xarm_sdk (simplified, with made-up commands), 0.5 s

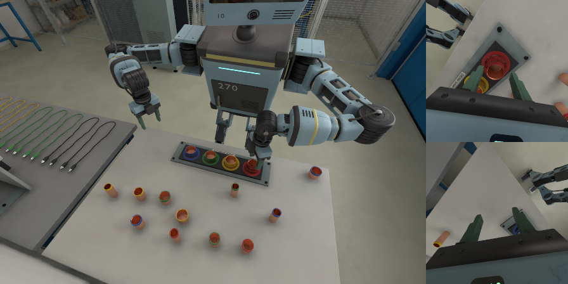R 366 -333 148, -1 0 -100, -87 49 1, 65. L 381 145 78, 0 -1 -100, 87 49 0, 58. Base. Camera 876 118 727, -63 -20 -75, -30 95 0
right.set_servo_cartesian([366.4, -332.7, 147.8, 179.5, -0.1, -119.6])
right.set_gripper_position(503)
left.set_servo_cartesian([381.2, 145.2, 77.8, -179.9, 0.7, 119.3])
left.set_gripper_position(447)
base.move(0.0, 0.0, 0.0)

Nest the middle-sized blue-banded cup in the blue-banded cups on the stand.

right.set_servo_cartesian([366.1, -332.4, 147.8, 179.5, -0.1, -119.6])
left.set_servo_cartesian([360.1, 243.1, 93.7, -179.9, 0.7, 119.4])
left.set_gripper_position(478)
